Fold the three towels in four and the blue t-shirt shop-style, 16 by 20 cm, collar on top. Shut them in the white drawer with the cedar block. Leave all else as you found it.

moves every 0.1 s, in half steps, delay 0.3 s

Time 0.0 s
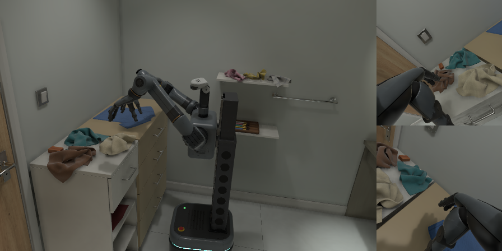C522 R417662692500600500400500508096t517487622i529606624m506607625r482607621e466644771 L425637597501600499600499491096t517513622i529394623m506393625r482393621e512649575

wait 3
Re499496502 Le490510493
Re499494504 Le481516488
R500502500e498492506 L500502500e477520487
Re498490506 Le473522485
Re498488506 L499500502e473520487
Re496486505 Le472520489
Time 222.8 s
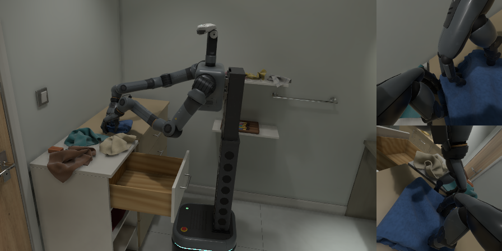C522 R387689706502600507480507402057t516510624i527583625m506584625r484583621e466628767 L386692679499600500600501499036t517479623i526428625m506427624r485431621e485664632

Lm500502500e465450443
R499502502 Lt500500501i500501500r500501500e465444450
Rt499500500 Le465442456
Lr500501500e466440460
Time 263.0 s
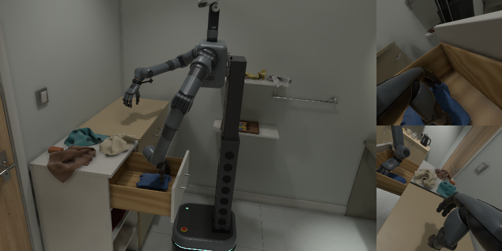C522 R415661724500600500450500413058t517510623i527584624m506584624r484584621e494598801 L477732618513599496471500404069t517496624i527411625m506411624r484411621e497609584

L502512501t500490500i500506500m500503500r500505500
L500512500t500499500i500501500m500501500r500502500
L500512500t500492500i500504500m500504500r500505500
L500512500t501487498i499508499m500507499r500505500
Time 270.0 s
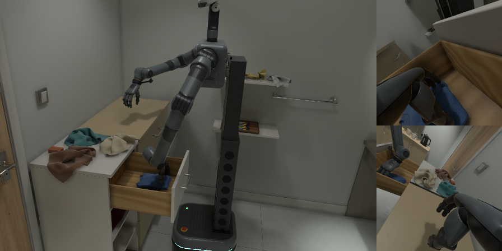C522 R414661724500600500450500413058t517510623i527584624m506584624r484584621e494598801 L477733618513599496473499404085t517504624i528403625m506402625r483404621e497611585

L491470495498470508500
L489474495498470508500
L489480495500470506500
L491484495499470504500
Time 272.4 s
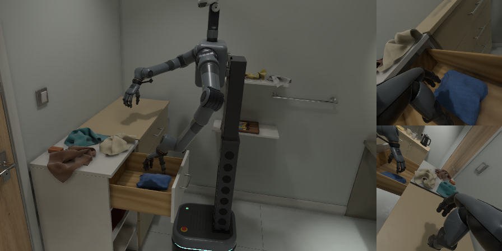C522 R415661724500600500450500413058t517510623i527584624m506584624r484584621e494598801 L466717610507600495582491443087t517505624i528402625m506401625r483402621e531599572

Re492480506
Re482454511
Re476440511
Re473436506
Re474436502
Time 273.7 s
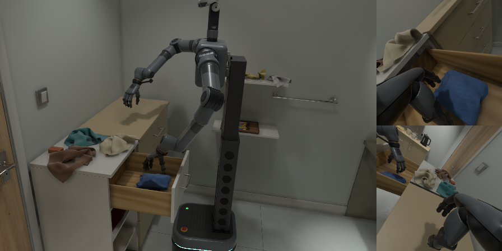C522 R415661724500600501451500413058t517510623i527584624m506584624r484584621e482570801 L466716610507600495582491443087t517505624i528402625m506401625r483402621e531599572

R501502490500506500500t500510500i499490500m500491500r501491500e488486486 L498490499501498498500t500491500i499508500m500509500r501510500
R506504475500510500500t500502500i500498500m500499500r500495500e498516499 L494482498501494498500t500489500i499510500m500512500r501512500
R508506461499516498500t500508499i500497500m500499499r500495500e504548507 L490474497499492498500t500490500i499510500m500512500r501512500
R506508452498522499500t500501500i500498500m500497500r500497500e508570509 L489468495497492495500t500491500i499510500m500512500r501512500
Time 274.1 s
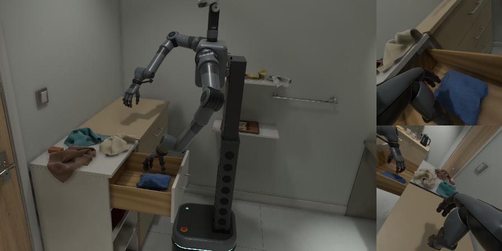C522 R414661724500600501450500413056t517510623i527583624m506583625r484583621e477559796 L466716610507600495582491443086t517504624i528403625m506402625r483402621e531599572

R506506447500526500500t500504500i500495500r500496500 L485462493497492495500t500490500i499510500m500512500r501512500
R506508445500526500500t500503501m500496501 L486462491497490495500t500491500i499510500m500512500r501511500
R506508447499526502500t500501500i500500501m500500501 L484464491497490495500t500491500i499511500m500505500r500505500
R506508447499526502500t500509499i500496500m500497500 L485464493497490495500t500491500i499506500m500505500r500504500
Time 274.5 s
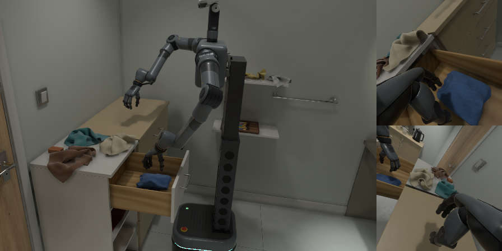C522 R416662716500600500440501420043t517518623i526577624m506579624r485575621e477567797 L464711609510599494584489448060t517492624i527415625m506417625r484418621e529594569

R505508449500526500500t499500500i500501500m500499499 L483464495497490495500t500500499i500502499m500502499
R506510454500526500500t500507499i500496499m500496499 L483464493499490498500t500494499i500505499m500504500
R505510456499526502500t500497500i500500501m500499500 L481466492499492498500t500498500i500501500m500501500
R505506456499526502500i500499500 L483468493t500493499i500504500m500501500
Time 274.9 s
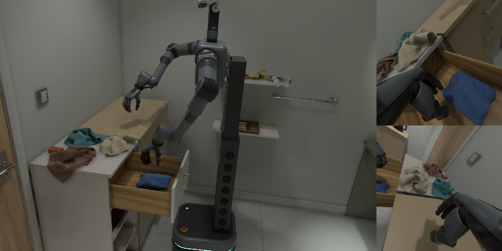C522 R417664704500600500425500434037t517521623i526574625m506576625r485573621e477581794 L461703607514599493588485454037t517481624i526428625m506427625r485427621e524585567

R507506458500526500500i500501500 L481468492500498500500t500499500i500499500m500499500
R507508458500526500500e490528459 L482468490500496500500
R506508460500526500500 L481468492
R505508462500526500500 L481470492500498500500
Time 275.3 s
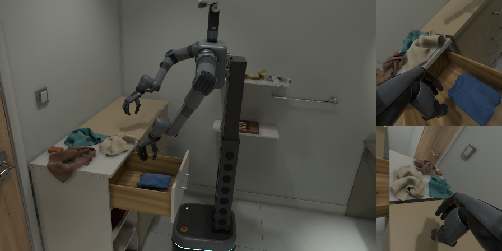C522 R418665694500600500413500450033t517523623i526572625m506573625r485573621e475591787 L457695606516598493590482459030t517477624i526430625m506430624r485429621e520578566

R505508462500524500500 L480470492500496500500
R505508462502524501500 L479470494
R505508464502526501500 L477470493500498500500
R504508466500526500500 L477472493500496500500
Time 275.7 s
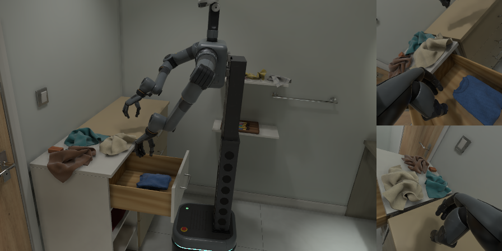C522 R419667685500600500405500469035t517521623i526573624m506573625r485573621e473597778 L453688604516598493591483461031t517476623i526430625m506429624r485429621e518571565

R504508466499526502500 L475472492
R504510468499526502500e497516449 L473472492500496500500
R502510467500526500500 L471474493
R501510469500526500500 L468474494500498500500
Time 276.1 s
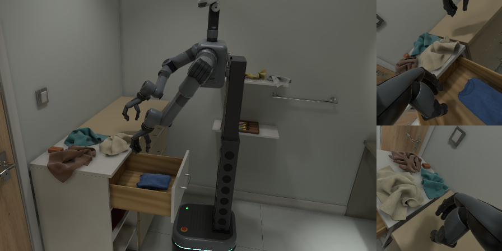C522 R420669677501600500401501488035t517521623i526573624m506573625r485573621e472603767 L448682602516598494592483464031t517476623i526430625m506429624r485429621e515566566

R502512467500524500500e496504446 L462474495501498502500
R502512467500522500500e496500444 L456472495501500504500
R500514466502520501500e504506445 L450472493501500504500
R501518469502522501500e509510442 L441472494501500504500
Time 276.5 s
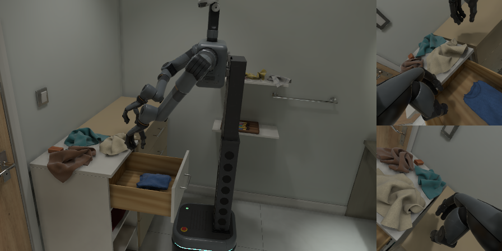C522 R421670671500600500400500505035t517521623i526573624m506573625r485573621e472607755 L442677601516598494592483466031t517476623i526430625m506429624r485429621e513562566

R501518469499522502500 L437474495501500504500
R501518471499522502500 L432476498503500505500
R501518477500522500500e508494448 L431478500503500505500
R500518481500520500500e502486453 L432480504500500506500
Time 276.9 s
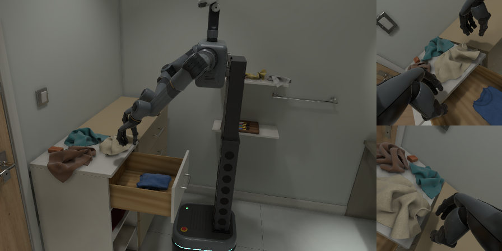C522 R421674663500600500403500525035t517521623i526573624m506573625r485573621e472608743 L430670599513599496593486466031t517476623i526430625m506429624r485429621e509562567

R498520487500516500500e504488461 L435484507500500506500
R500520492500512500500e505494470 L438486510502500507500
R501520496499508502500e505496478 L440486513502500507500
R501522498e503496484 L438488517500500506500
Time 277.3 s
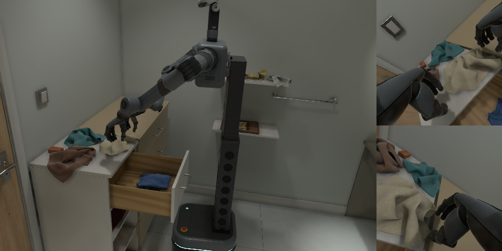C522 R421678658500600500408500540035t517521623i526573624m506573625r485573621e474607731 L415666599510599497593490466031t517476623i526430625m506429624r485429621e503565568

R499522498e503496484 L440492519500500506500
R498522499e504500487 L441494522502500507500
R498522499500502500500e504498487 L447494521502500507500
R500520500e504498487 L457496518
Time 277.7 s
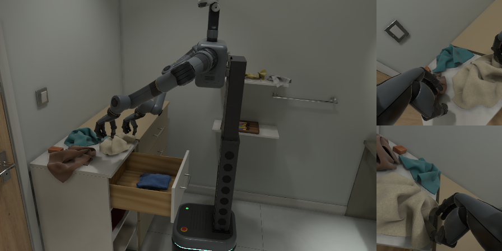C522 R421683656499600500411499546035t517521623i526573624m506573625r485573621e475606726 L401663602505600498594494466031t517476623i526430625m506429624r485429621e496571570

R500512500 L469498513501500504500
R500508500 L480498511
L492498506
L498498501
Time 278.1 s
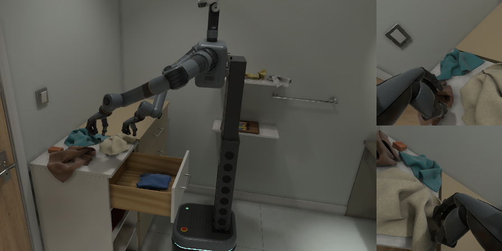C522 R421688656499600500412499547035t517521623i526573624m506573625r485573621e476606723 L390662606502600500594498466031t517476623i526430625m506429624r485429621e489577574

hold
hold
R499504502
R499506502
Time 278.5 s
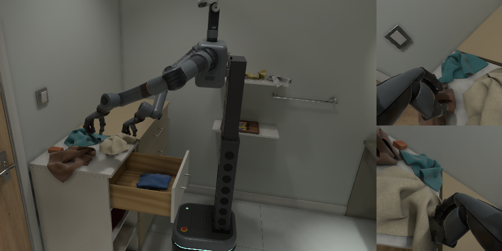C522 R421689656499600500412499547035t517521623i526573624m506573625r485573621e477606722 L387662608500600500594500466031t517476623i526430625m506429624r485429621e487578575

R502506501
R502504501
R501504502501500498500
R499504502
R500504500
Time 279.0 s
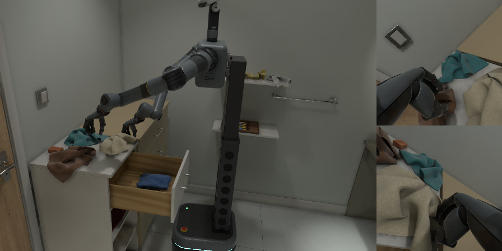C522 R420690656499600500412499547035t517521623i526573624m506573625r485573621e477607722 L387662607500600500594500466031t517476623i526430625m506429624r485429621e488578575

Rt500500501
hold
Ri500500501
hold
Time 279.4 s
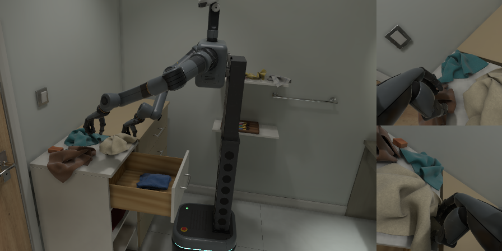C522 R421691656500600501412500547035t517521623i526573624m506573625r485573621e477607721 L387662607500600500594500466031t517476623i526430625m506429624r485429621e488578575

Rt500499500
R500504500
R500506500
Rt500499500
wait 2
R500506500i500501499
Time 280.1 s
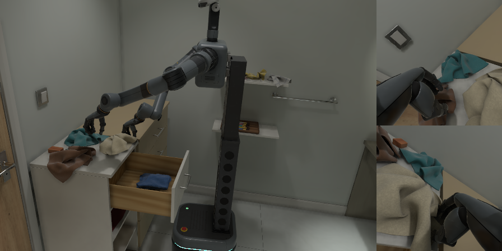C522 R421691656500600500412500547035t517521624i526572625m506573625r485573621e478607721 L387662608500600500594500466031t517476623i526430625m506429624r485429621e488578575

hold
R502506501
hold
Rt500499500
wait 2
Rt500504500i500497501m500495500r500495500
hold
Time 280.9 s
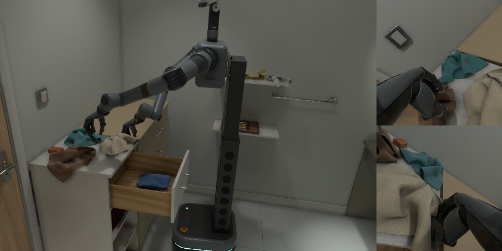C522 R421691656500600500412500547035t517521623i526573624m506573625r485573621e478607721 L387662608500600500594500466031t517476623i526430625m506429624r485429621e488578575

Rt500504500i500496500m500495500r500494500
R499506502t500505500i499494500m500495500r501494500
Ri499494500m500495500r500494500
Rt500505500i499495500m500495500r501494500
Rt500506500i499494500m500495500r501494500
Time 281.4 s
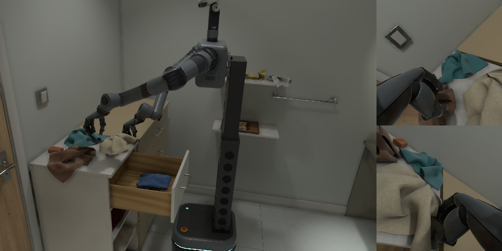C522 R421691656500600500412500547029t517523624i526570625m506568625r486567621e478607721 L387662607500600500594500466031t517476623i526430625m506429624r485429621e488578575

Ri499494500m500495500r501494500 L498502501
R496508505t501507500i499494500m500495500r501494500
Rt501507500i499493500m500494500r501494500
R497506503t501503499i499493499m500494499r501494500 L498500501
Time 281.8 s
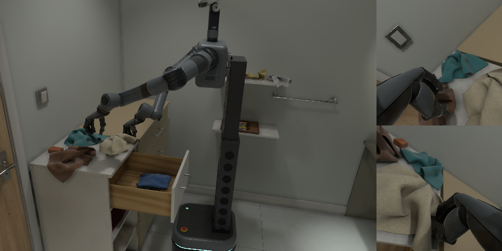C522 R421691656500600500411500547020t516526624i525563625m506561625r486560621e478607721 L387662607500600500594500466031t517476623i526430625m506429624r485429621e488578575

Ri499493499m500494499r501494499
R497506503i499494499m500494500r500494499
Ri500495500
R499506504i500496499m500495500
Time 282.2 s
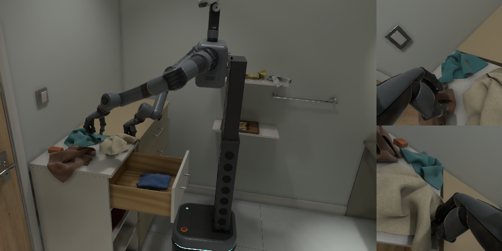C522 R421691656501600500412500547010t516528624i524555625m506555625r487552622e478607721 L387662608500600500594500466031t517476623i526430625m506429624r485429621e487578575

R499506502t501508499i500498499m500499499 L501500498
Rt501516497i500494498m500497498
Rt502522494i499491497m500496497
Rt502520493i499490496m500495497
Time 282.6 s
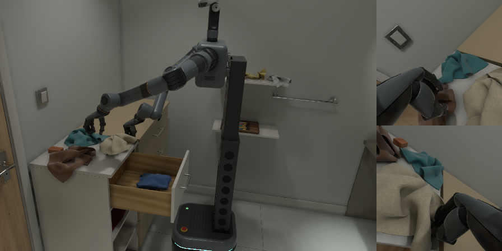C522 R421691656500600500412500547005t517527624i524549624m506550625r487547621e478607721 L387662608500600500594500466031t517476623i526430625m506429624r485429621e487578575

Rt502516494i499491496m500495498
Rm500494498
R499506502
Rt503515495i499491496
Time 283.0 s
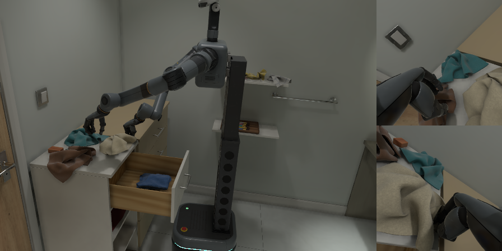C522 R421691656500600500412500547000t516538622i523546623m506548623r487547621e478607721 L387662607500600500594500466031t517476623i526430625m506429624r485429621e488578575

hold
hold
Ri499489495m500495498
Rt503515495
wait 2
Rt504516494
hold
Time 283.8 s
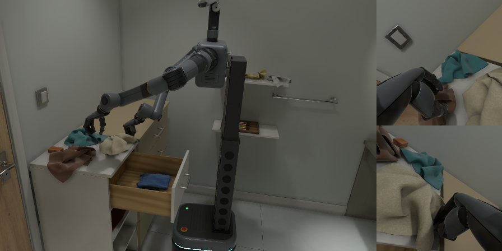C522 R421691656500600500412500547000t515539622i523547624m506546624r487547621e478607721 L387662607500600500594500466031t517476623i526430625m506429624r485429621e488578575

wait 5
R499502504
R499498504
R501490504500498500500
R501484504499496502500
R500482506499496502500
R501482509500494500500
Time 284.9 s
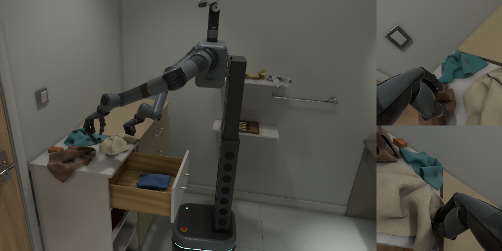C522 R421691656500600500412500547000t515540622i523547624m506546624r487547621e478607721 L387662607500600500594500466031t517476623i526430625m506429624r485429621e488578575

R500482513500492500500
R500482513500492500500
R500484513500494500500
R500488513500494500500
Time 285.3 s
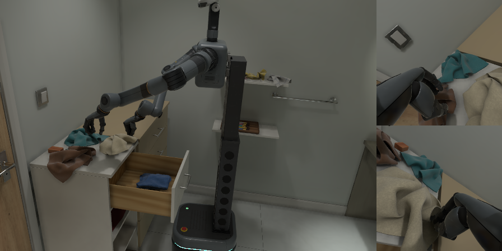C522 R421687658499600500410499543000t515540622i523547624m506546624r487547621e475606726 L387662607500600500594500466031t517476623i526430625m506429624r485429621e488578575

R501492511
R500494508501496498500
Rt503515494i499489495
hold
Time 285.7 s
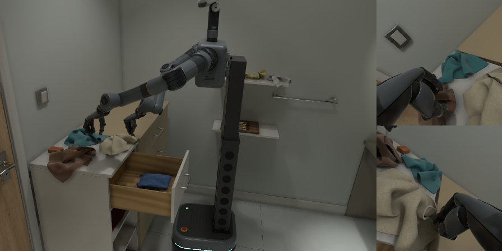C522 R421684661499600500408499538000t515540622i523547624m506546624r487547621e472605733 L387662607500600500594500466031t517476623i526430625m506429624r485429621e488578575

hold
Ri499493496m500499497r500504500
Rm500500498
R502496501500496500500t503509497i500498498m500504500r499507501
R501490502500488500500t501492500i501514502m500513501r499511501
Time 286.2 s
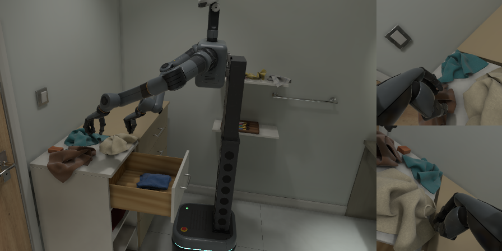C522 R421683661500600500407500537000t515540622i524547624m506546624r487547621e471604734 L387662607500600500594500466031t517476623i526430625m506429624r485429621e488578575

R501484504499480502500t501477502i502523501m500521501r498520501
R505480504499476502500t500473502i502524501m500522501r498522500
R505480504499472502500t500481502i502517500m500515500
R503484503499466502500m500509500
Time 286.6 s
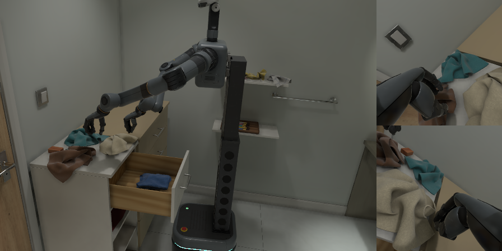C522 R421682662500600500406500533000t516542621i524552624m506552624r487555621e470603736 L387662607500600500594500466031t517476623i526430625m506429624r485429621e488578575

R503490503500466500500
R503496503500466500500i500500499m500502500e488478532
R503498503499466502500t500501500
R503498503499466502500
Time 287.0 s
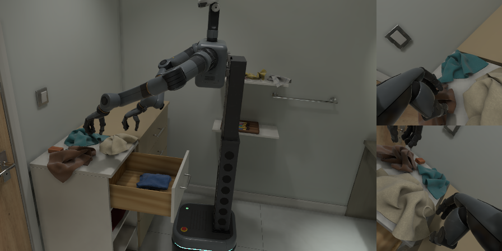C522 R421678662498600500400498509044t516516624i526577625m506575625r485576621e467600744 L387662607500600500594500466031t517476623i526430625m506429624r485429621e488578575

R504498501500466500500
R504498501498466499500
R504498501498466501500e493480523
R503500503499468502500
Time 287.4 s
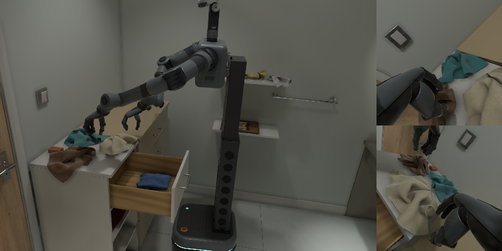C522 R422678663497600500402497483043t516517624i526577624m506577625r485577621e465596750 L387662607500600500594500466031t517476623i526430625m506429624r485429621e488578575

R502498501499466502500
R501500502500466500500
R503500503498466499500
R503498503498468501500
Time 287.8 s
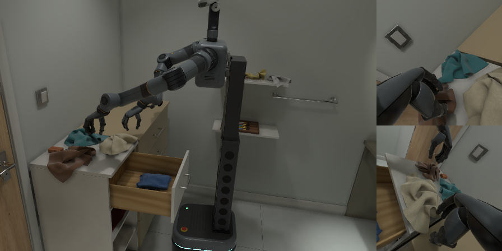C522 R423677663496600498409496458043t516517624i526577624m506577625r485577621e464592755 L387662607500600500594500466031t517476623i526430625m506429624r485429621e488578575

R504498501499466502500
R504502501499466502500e493476504
R506510502498466499500
R508520502498466499500
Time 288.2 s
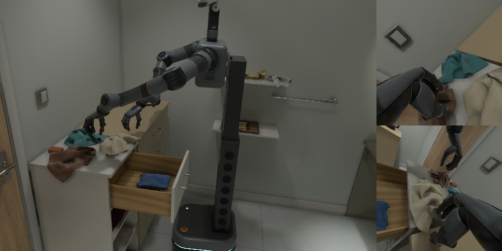C522 R423677663496600497423495436043t516517624i526577624m506577625r485577621e463589759 L387662607500600500594500466031t517476623i526430625m506429624r485429621e488578575

R508530502498470501500
R504534501498476501500
R501534498498484499500
R496532493
